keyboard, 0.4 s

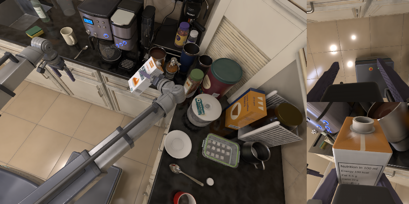R 11 618 469, -51 47 72, 72 69 6, 57. L -468 744 526, 0 100 0, 95 0 -32, 80. Camera 1725, 6 89 45, 100 -7 0

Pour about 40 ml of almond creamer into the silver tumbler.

R> a33 r13 w49 k7 q5 j13 x3
